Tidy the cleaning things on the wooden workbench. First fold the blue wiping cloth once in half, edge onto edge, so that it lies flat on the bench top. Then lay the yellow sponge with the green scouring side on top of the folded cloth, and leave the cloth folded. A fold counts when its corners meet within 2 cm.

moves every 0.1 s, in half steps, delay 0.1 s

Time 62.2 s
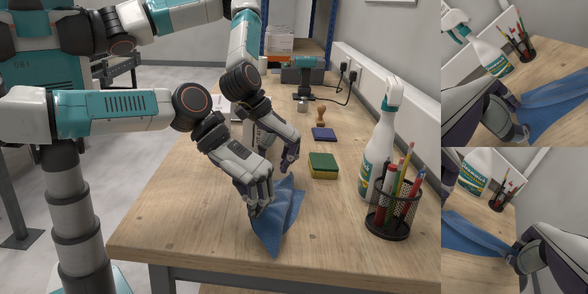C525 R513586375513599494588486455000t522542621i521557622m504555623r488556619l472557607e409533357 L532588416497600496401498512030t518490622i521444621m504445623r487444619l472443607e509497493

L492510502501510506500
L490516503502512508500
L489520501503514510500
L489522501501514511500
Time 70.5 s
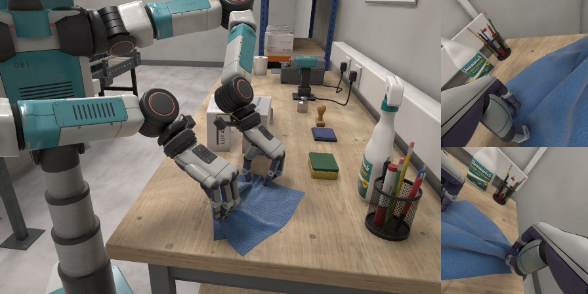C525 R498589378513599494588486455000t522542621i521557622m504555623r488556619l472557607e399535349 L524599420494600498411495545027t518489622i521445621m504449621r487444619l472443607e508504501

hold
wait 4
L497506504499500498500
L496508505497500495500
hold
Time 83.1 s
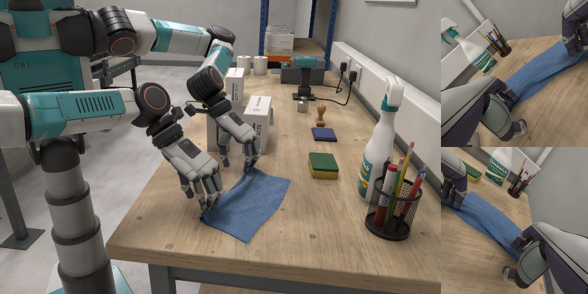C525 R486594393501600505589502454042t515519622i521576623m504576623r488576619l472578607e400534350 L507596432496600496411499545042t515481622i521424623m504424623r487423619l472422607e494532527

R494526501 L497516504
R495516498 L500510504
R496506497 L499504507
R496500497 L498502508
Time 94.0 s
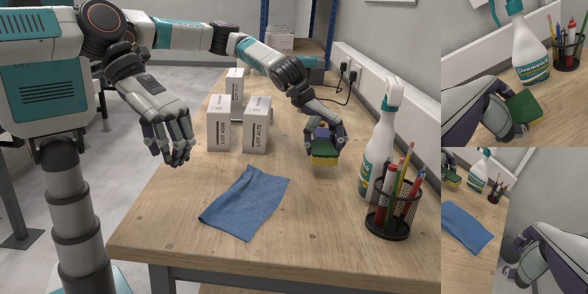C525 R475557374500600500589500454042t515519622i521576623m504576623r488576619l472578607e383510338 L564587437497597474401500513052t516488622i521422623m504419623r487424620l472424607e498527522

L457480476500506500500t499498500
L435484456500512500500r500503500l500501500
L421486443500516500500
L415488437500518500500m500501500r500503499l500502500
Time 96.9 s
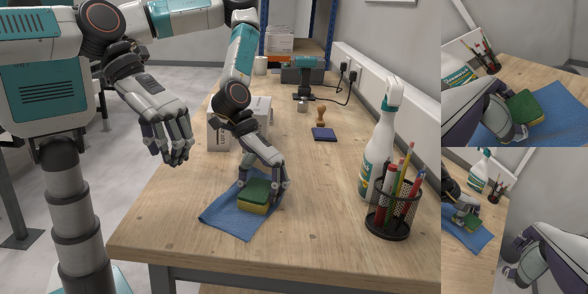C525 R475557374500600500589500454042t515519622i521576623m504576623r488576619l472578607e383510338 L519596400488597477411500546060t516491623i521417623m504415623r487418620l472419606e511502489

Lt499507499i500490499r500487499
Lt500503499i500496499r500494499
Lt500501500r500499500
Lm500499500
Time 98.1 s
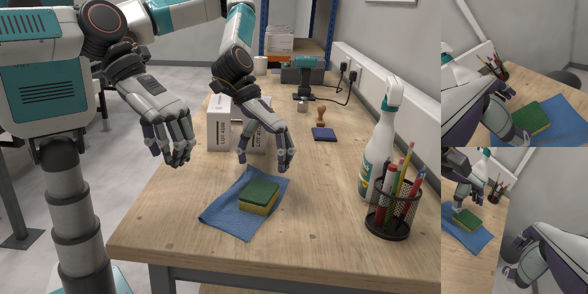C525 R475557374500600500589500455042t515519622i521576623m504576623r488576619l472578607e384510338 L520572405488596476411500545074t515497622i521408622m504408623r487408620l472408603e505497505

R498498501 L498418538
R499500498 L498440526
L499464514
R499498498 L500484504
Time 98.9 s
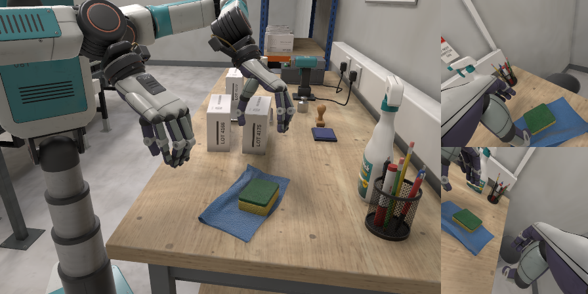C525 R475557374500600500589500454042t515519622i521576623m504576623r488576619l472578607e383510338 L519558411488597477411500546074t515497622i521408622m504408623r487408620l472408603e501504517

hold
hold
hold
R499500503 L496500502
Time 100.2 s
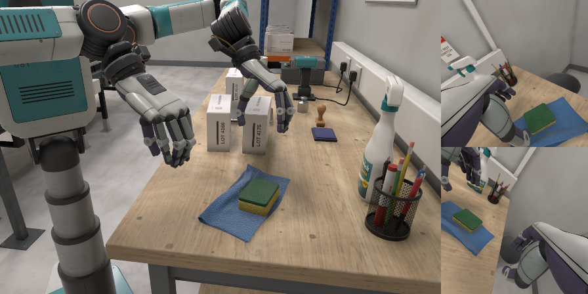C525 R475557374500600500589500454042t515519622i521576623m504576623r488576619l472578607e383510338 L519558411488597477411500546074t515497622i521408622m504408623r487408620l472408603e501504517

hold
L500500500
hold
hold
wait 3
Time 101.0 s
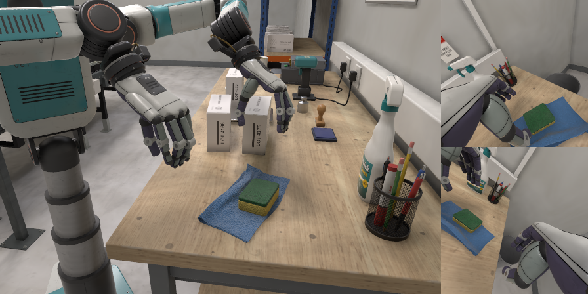C525 R475557374500600500589500454042t515519622i521576623m504576623r488576619l472578607e383510338 L519558411488597477411500546074t515497622i521408622m504408623r487408620l472408603e501504516

hold
hold
hold
hold
L499498498
hold
hold
hold
R500498504
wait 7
R498498501
done
